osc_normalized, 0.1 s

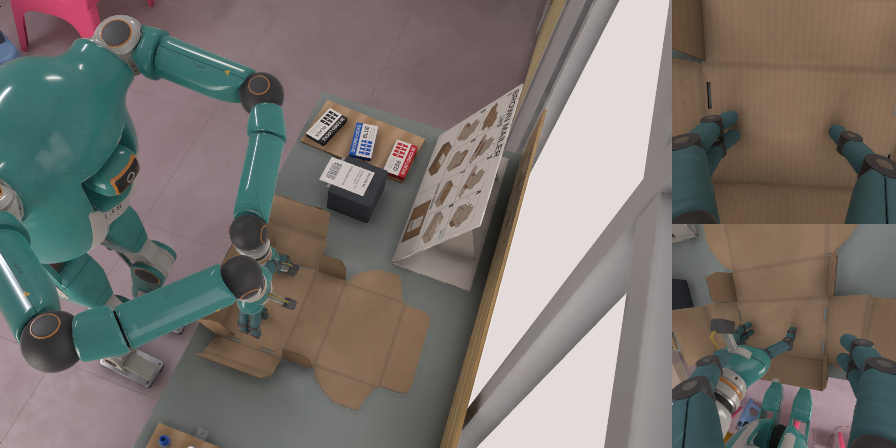R 541 -122 162, 0 31 -95, 2 -95 -31, 121, tips 0 -69 146, 12 69 147, -12 68 147. L 521 -35 20, 21 3 -98, 2 -100 -2, 100, tips 0 59 145, 12 -58 147, -12 -57 146. Base. Camera 813 -632 1358, -14 52 -84, 93 36 6

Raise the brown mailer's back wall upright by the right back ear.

[0.052, -0.027, -0.021, -0.048, -0.011, 0.000, -0.80, 0.000, 0.006, 0.000, 0.000, -0.008, 0.000, 0.000, -0.009, 0.000, 0.000, 0.000, 0.000, 0.000, 0.000, 0.000, -0.34, 0.000, 0.000, 0.000, 0.000, 0.000, 0.000, 0.000, 0.000, 0.000, 0.000, 0.000, 0.000]
